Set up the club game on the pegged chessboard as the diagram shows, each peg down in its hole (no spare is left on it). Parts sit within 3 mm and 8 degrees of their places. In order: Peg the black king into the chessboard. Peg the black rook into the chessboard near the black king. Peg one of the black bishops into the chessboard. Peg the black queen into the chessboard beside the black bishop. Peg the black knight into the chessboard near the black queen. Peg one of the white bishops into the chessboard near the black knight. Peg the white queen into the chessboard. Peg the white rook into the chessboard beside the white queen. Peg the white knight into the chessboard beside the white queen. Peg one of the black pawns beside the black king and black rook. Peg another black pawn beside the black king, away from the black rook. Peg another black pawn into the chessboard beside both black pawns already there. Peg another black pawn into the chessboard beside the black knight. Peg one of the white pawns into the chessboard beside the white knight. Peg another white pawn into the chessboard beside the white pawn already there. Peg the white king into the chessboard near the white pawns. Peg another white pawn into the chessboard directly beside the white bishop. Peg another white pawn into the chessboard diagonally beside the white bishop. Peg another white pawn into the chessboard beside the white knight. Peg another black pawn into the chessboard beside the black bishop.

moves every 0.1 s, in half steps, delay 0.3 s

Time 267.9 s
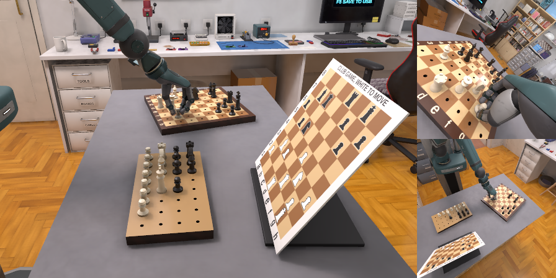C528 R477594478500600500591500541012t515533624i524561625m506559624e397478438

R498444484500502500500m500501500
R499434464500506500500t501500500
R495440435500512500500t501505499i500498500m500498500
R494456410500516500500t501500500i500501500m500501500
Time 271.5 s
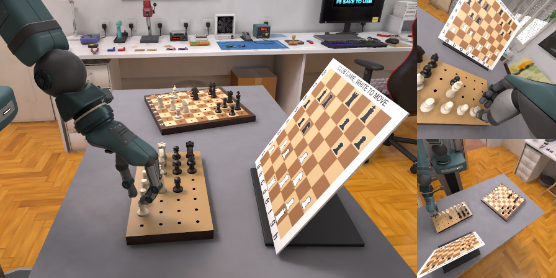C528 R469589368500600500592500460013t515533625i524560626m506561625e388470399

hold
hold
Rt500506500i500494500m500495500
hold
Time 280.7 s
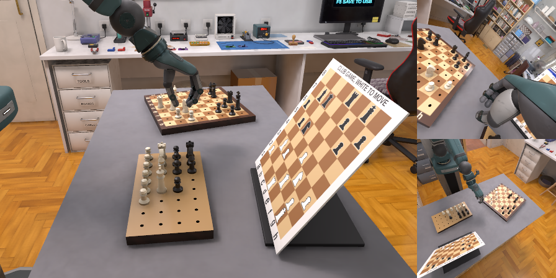C528 R483575444500600501599499517018t515530624i524563625m506563625e387468423

R486500389498522501500
R488502388498522501500
R486502389500524500500
R486504392500524500500
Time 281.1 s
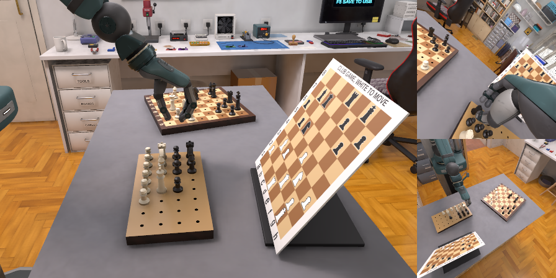C528 R481575424500600501600500502018t515530624i524563625m506563625e384466417

R485506397498520501500
R490508414498516501500
R492510434499512498500
R495516462499508498500
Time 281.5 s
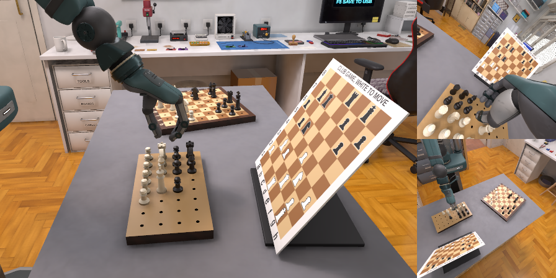C528 R477576399500600501599500483018t515530624i524563625m506563625e382466411

R497520482
R499516491
hold
hold
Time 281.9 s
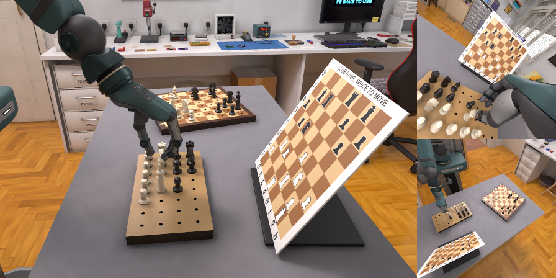C528 R476577387500600500597500474018t515530624i524563625m506563625e383467407

hold
R501512502
R501526504
R501532504
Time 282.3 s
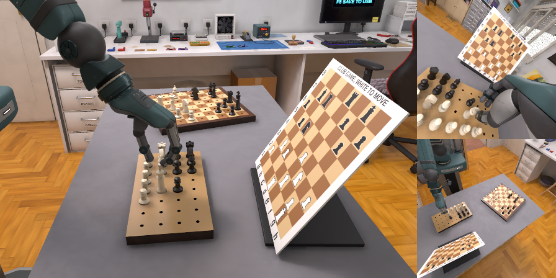C528 R475580385500600500596500473018t515530624i524563625m506563625e385467406

R501528502
R500524500
R500520500
R500510500
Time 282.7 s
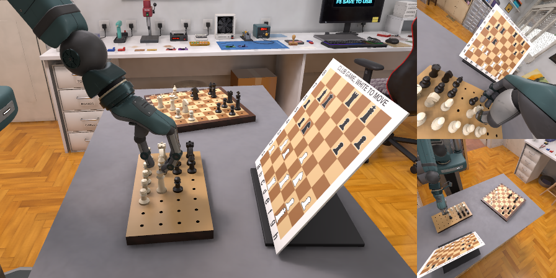C528 R476584386500600500596500474018t515530624i524563625m506563625e387469406

hold
hold
R500500500t500505500i499496500m500495500
hold
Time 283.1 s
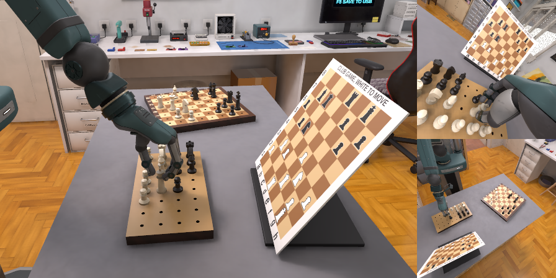C528 R476588386500600500596500474018t515530624i524563625m506563625e390470405

Ri500496500m500495500
Rt500504500i500496500m500495500
Rt500499500i500496500m500495500
Rt500501500i499500500m500499500
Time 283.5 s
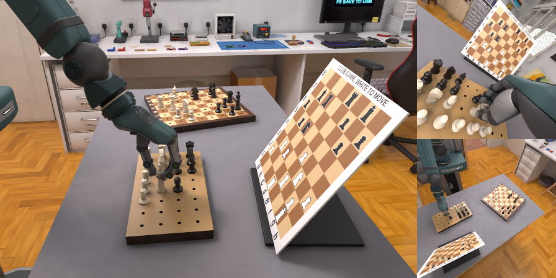C528 R476588386500600500596500474010t515534624i524560625m506559625e390470405

Rt500505498i500500499m500499498
Rm500500499
Rt500506498i500498499m500498499
Rt500504499
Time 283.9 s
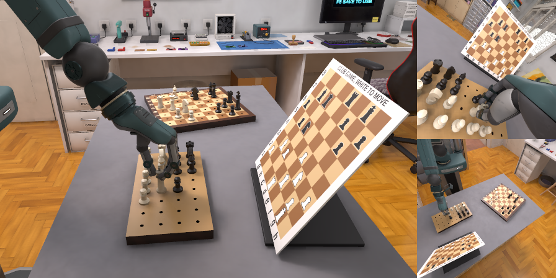C528 R476588386500600500596500474009t515534625i523558625m506556626e390470405

Ri499497500
hold
hold
R500490500
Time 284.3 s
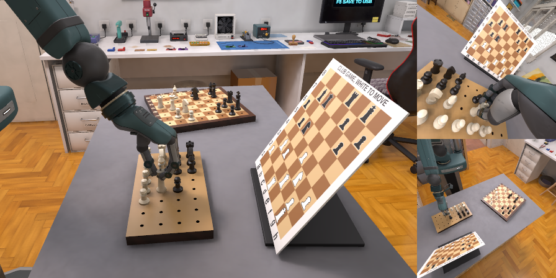C528 R476588386500600500596500474007t515536624i524559625m507557625e390470405

R500476500
R500460503
R500448510500498500500
R499436533500494500500
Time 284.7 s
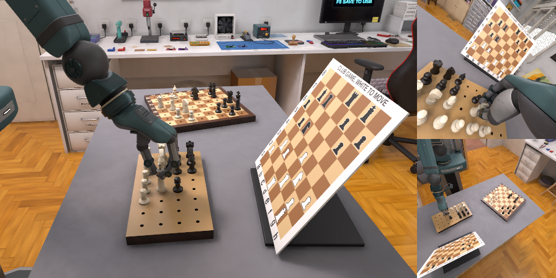C528 R476587386500600500596500474007t515536624i524558626m507557625e389470405

R495432558500488500500
R494442583500482500500
R494460601501478502500
R494478611501476502500
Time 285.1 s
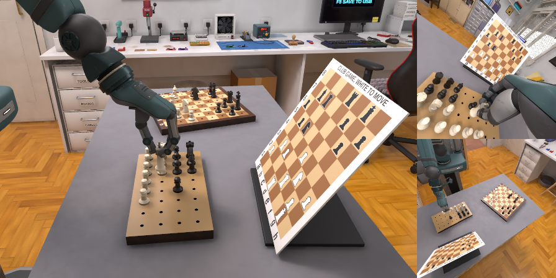C528 R476575390501600500597499477007t515536624i524558626m507557625e382466408

R491488615501474502500
R491496617500474500500
R494500618502474499500
R493500621503474500500
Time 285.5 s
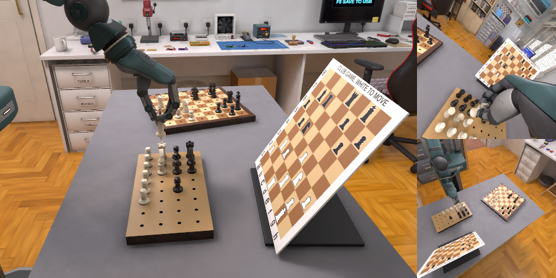C528 R474568411500600500600500493007t515536624i524558626m507557625e375463414

R492500619501474502500
R492502619501474502500
R492506619502476499500
R491512620502476499500
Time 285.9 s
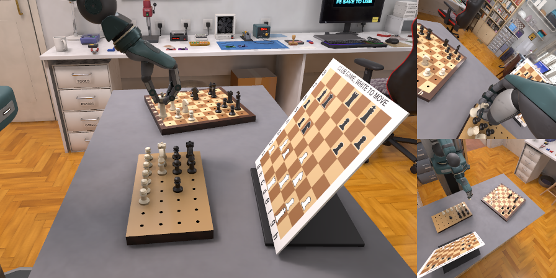C528 R473567431500600500600500509007t515536624i524558626m507557625e373462419

R491518617502476499500
R491534610501478502500
R493548599501482502500
R493560569502488499500
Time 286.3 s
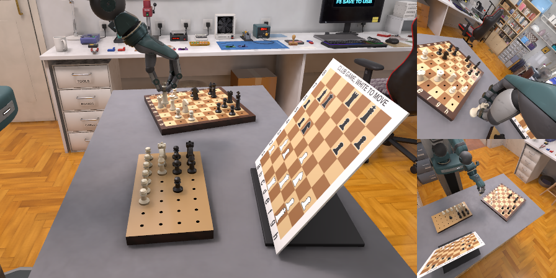C528 R471568458500600500595500530007t515536624i524558626m507557625e376464424

R495560538502494499500
R497548517
R499534506
R498518501
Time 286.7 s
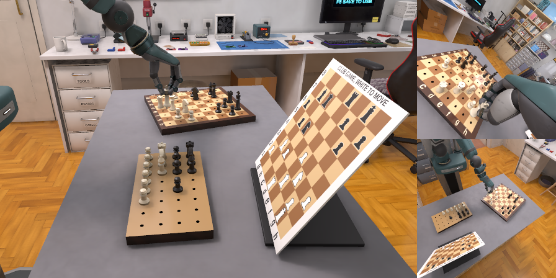C528 R470577474500600500592500540007t515536624i524558626m507557625e383468432

hold
hold
hold
R501502502
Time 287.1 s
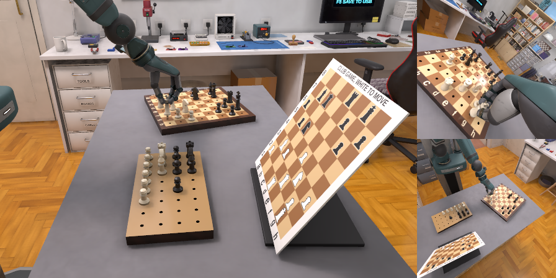C528 R470585476500600500591500541007t515536624i524558626m507557625e388470434

R501506502500498500500
R501508502
R500510500
R500510500500500500500
R500510500
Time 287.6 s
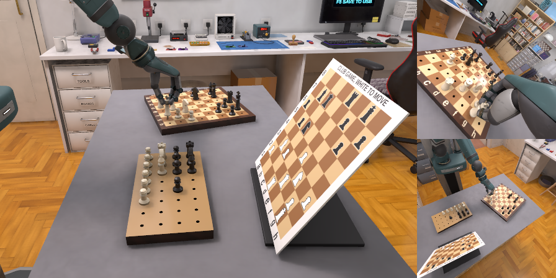C528 R470585476500600500591500541007t515536624i524558626m507557625e388471435

hold
hold
hold
R498508497t501507499i500496499m500497499
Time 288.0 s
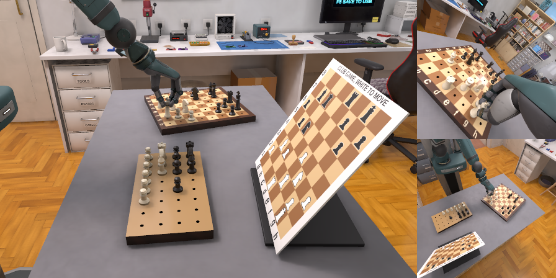C528 R470587476500600500591500542006t515536624i523558625m507556625e389472435

R496512495t502510497i499495498m499496498
R496514498i499495498m499495498
R496514498i499495498
Ri499494498
Rt501508498m500499500
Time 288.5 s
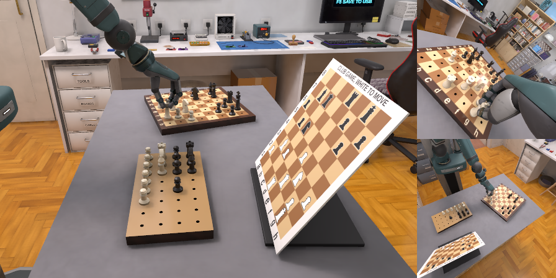C528 R470588476500600500591500542004t515537624i524558625m506556625e390472435

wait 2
R500504500
R500502500t500507498i499495498
Rt500502499i500498499
Rt500499500i500501500m500501500
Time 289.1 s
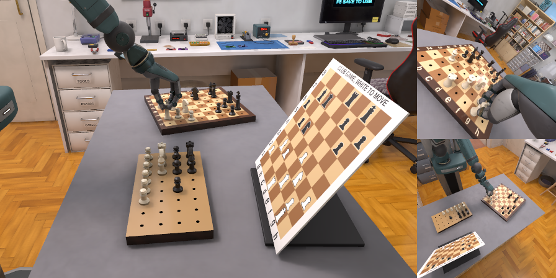C528 R469589476500600500591500542003t516538624i524558625m506553624e390472436

Rt500497500i500503500m500503500
Rt500495500i500505500m500506500
Rt500492500i500507500m500511501
Rt500494500m501512501
Rt500497500i500502500m501506501
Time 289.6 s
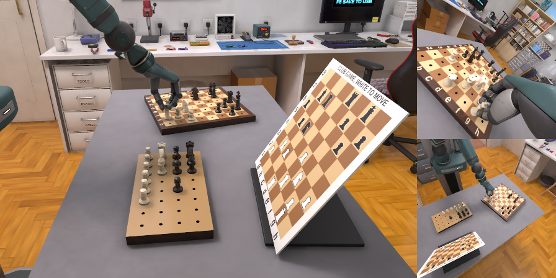C528 R469589476500600500591500542007t515535624i524560625m505554623e390472436

hold
Rm500499501
hold
R500496500
R501488502
R501474502
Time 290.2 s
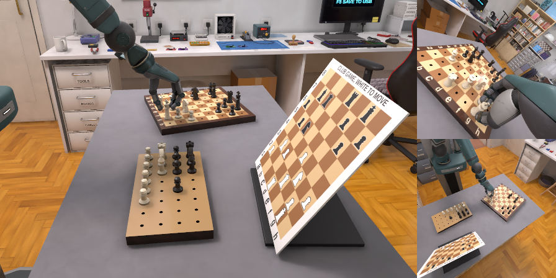C528 R469589476500600500591500542022t515529624i524565625m506565625e390472436

R500458500
R499434496
R500424483500504500500t500504500i500496500m500496500
R500446446500512500500
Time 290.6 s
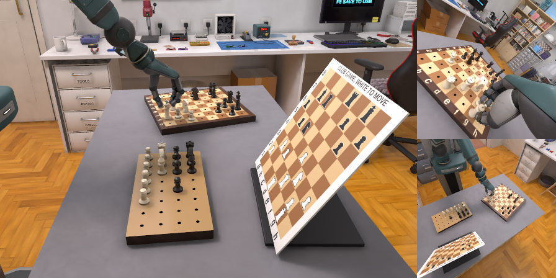C528 R469586476500600500591500542021t515529624i524565625m506565625e389471435

R498480408500518500500t500501500i499498500m500499500
R498496388500522500500t500503499i499499500m500498499
R499500382500524500500t500499500i500501500m500499500
R499500380498526501500t500503499i500499499m500498499
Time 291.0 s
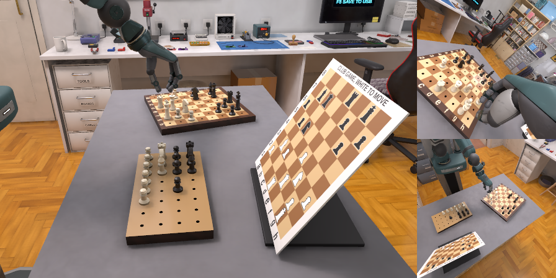C528 R469573468500600500593500536015t515532624i524562625m506562625e381466430

R501500378498526501500t500506499i500497499m500497499
R501500378500526500500t501509498i499496499m500496498
R498500378500526500500
R498500378498528501500i500498500m500498500
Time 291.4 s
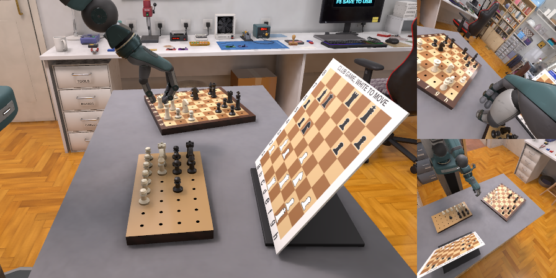C528 R469573448500600501598500521014t515533624i524562625m506561625e376463423

R499502375498528501500t499493502i501502501m500504502
R500504377499528498500m500504502
R498506378499528498500
R497512379498526501500i500501501
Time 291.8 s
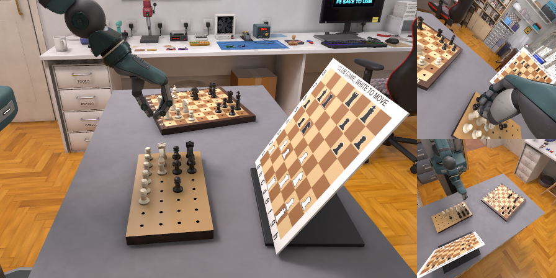C528 R468573420500600501600500499001t516541622i523558624m506557624e373462417

R499520385498524501500
R499530407498520501500
R498536432499514498500
R499536461
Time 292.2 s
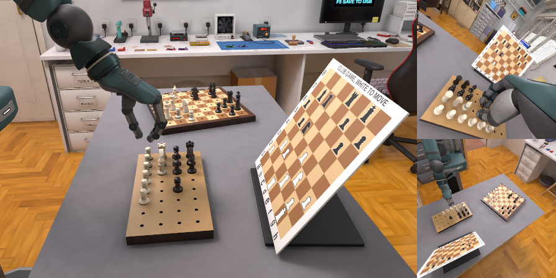C528 R468574399500600501598500482012t515534624i524561625m506561625e374463412

R500532483
R500518493
R498506497500500500500
hold
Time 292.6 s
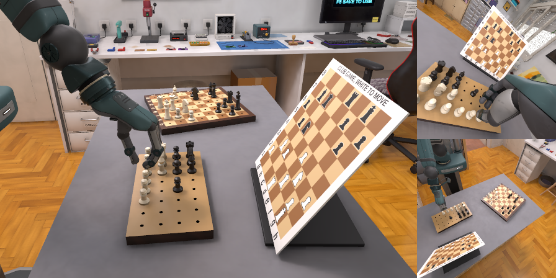C528 R468581385500600500596500471012t515533624i524561626m506561625e380465407

hold
R500516500
R500530500
R500536500
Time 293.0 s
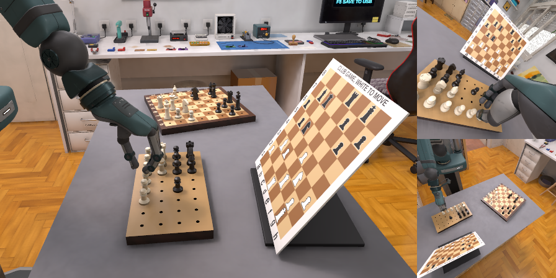C528 R467584385500600500596500471012t515533624i524561626m506561625e382466406

R500534500
R500528500
R500522500
R500512500
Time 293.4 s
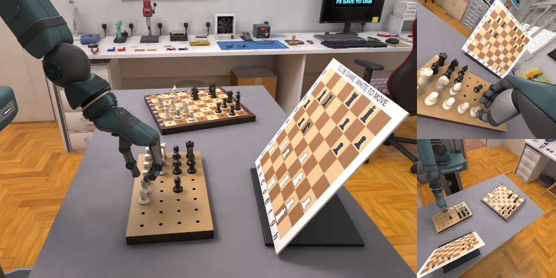C528 R468589385500600500596500471012t515533624i524561626m506561625e385468405

hold
hold
Rt500504500i500494500m500495500
hold
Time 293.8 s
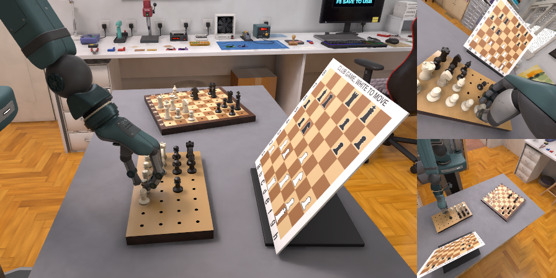C528 R467593385500600500596500471012t515533624i524561626m506561625e389470404

Rt500504501i500493500m500495500
Rt500501500i500498499m500499500
Rt500504498i499497498m500498498
Rt501505498m500498499
Ri499498499m500499499
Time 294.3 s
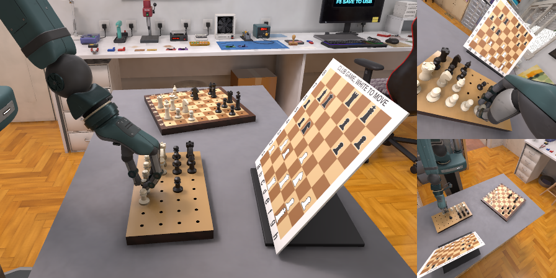C528 R468593385500600500596500471006t515535625i524556626m506557626e389470404

hold
hold
R500490500
R500476500
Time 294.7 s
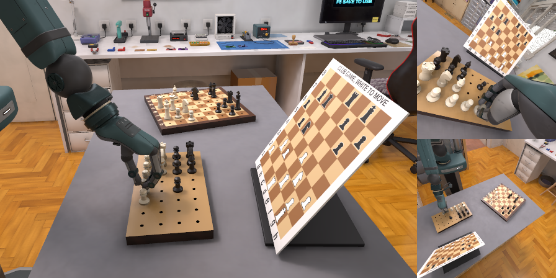C528 R468593385500600500596500471006t515536624i524556625m506557625e389470404

R500460503
R498448511500498500500
R503436535500492500500
R504430561501486502500
